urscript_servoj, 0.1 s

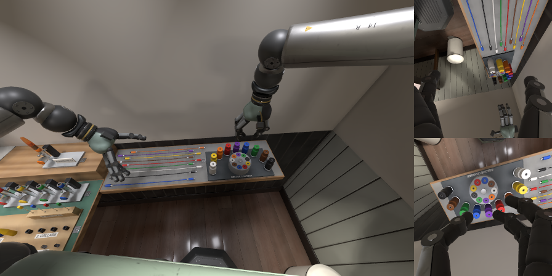R joints 128 22 -122 98 -69 32 72, 544 -128 1122, 0 0 -100, 0 100 0, 29, tips 0 -24 145, 23 41 147, 0 23 147, -23 41 147. L joints 51 85 -43 115 -72 29 -62, 443 315 1076, 11 -61 -78, 98 -8 20, 126, tips 0 76 145, 23 -102 129, 0 -74 147, -23 -102 129. Torso joints 786. Base. Camera 135 9 1514, 69 6 -72, 8 -100 0
servoj([2.2264, 0.3827, -2.1308, 1.7051, -1.2077, 0.5575, 1.2535]) # right
rq_move(196) # right
set_thumb([0.000, -0.024, 0.145]) # right
set_index([0.023, 0.041, 0.147]) # right
set_middle([0.000, 0.023, 0.147]) # right
set_ring([-0.023, 0.041, 0.147]) # right
servoj([0.8875, 1.4814, -0.7420, 2.0158, -1.2587, 0.5086, -1.0840]) # left
rq_move(0) # left
set_thumb([0.000, 0.076, 0.145]) # left
set_index([0.023, -0.102, 0.129]) # left
set_middle([0.000, -0.074, 0.147]) # left
set_ring([-0.023, -0.102, 0.129]) # left
set_torso([0.786])
set_base([0.000, 0.000, 0.0000])

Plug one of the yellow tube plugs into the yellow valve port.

servoj([2.2278, 0.3834, -2.1301, 1.7062, -1.2083, 0.5581, 1.2538]) # right
set_middle([0.000, 0.023, 0.146]) # right
servoj([1.0552, 1.3908, -0.8994, 2.0360, -1.2547, 0.5051, -0.9603]) # left
set_base([0.000, 0.000, -0.0004])
